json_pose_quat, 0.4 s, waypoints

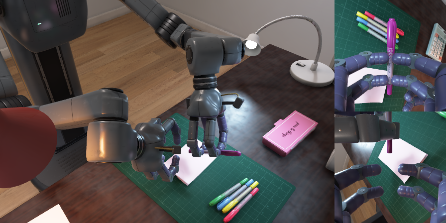R 704 -16 98, -8 69 -72, 51 -59 -63, 26, tips 22 -23 156, 22 22 156, -22 22 156, -22 -22 156. L 792 41 102, 46 -32 -83, 25 -85 46, 4, tips 22 11 154, 22 -12 154, -22 -12 154, -22 11 155. Camera 1060 -365 693, -54 51 -67, 69 72 -1
{"right": {"position": [0.704, -0.016, 0.098], "rotation": [0.372, -0.888, -0.262, -0.064], "gripper": 0.026, "thumb": [0.022, -0.023, 0.156], "index": [0.022, 0.022, 0.156], "middle": [-0.022, 0.022, 0.156], "ring": [-0.022, -0.022, 0.156]}, "left": {"position": [0.792, 0.041, 0.102], "rotation": [0.206, 0.941, 0.176, 0.204], "gripper": 0.004, "thumb": [0.022, 0.011, 0.154], "index": [0.022, -0.012, 0.154], "middle": [-0.022, -0.012, 0.154], "ring": [-0.022, 0.011, 0.155]}}

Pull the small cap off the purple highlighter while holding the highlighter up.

{"right": {"position": [0.725, 0.022, 0.081], "rotation": [0.372, -0.888, -0.262, -0.065], "gripper": 0.027, "index": [0.022, 0.023, 0.156], "middle": [-0.022, 0.023, 0.156]}, "left": {"position": [0.793, 0.041, 0.102], "rotation": [0.206, 0.941, 0.177, 0.203], "gripper": 0.000, "thumb": [0.022, -0.005, 0.143], "index": [0.022, 0.013, 0.137], "middle": [-0.022, 0.014, 0.136], "ring": [-0.022, -0.015, 0.135]}}
